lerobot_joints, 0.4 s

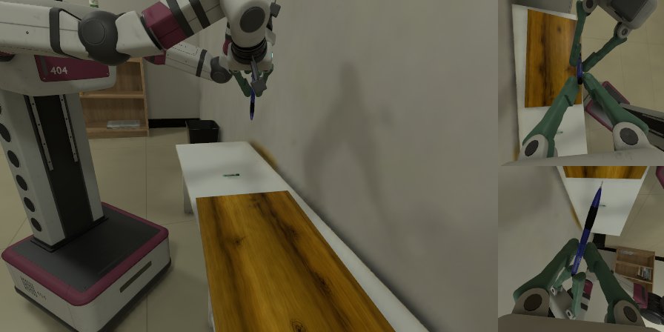R joints 87 -6 41 60 -100 116, 542 134 414, -18 68 -71, -94 -34 -9, 10. L joints 56 40 105 88 -112 -151, 518 180 453, 20 -61 -77, -54 -72 43, 7. Torso joints 484. Camera 798 -448 510, -36 83 -43, 90 43 7
{"right_j1.pos": 87.2, "right_j2.pos": -5.9, "right_j3.pos": 41.0, "right_j4.pos": 60.1, "right_j5.pos": -99.9, "right_j6.pos": 116.4, "right_grip.pos": 10, "left_j1.pos": 56.0, "left_j2.pos": 40.4, "left_j3.pos": 104.8, "left_j4.pos": 88.1, "left_j5.pos": -111.5, "left_j6.pos": -151.1, "left_grip.pos": 7, "t1.pos": 484.4}

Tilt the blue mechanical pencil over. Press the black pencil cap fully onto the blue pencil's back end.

{"right_j1.pos": 87.2, "right_j2.pos": -6.0, "right_j3.pos": 41.1, "right_j4.pos": 60.1, "right_j5.pos": -99.9, "right_j6.pos": 116.6, "right_grip.pos": 0, "left_j1.pos": 56.1, "left_j2.pos": 41.0, "left_j3.pos": 105.0, "left_j4.pos": 88.9, "left_j5.pos": -111.4, "left_j6.pos": -150.8, "left_grip.pos": 22, "t1.pos": 484.4}
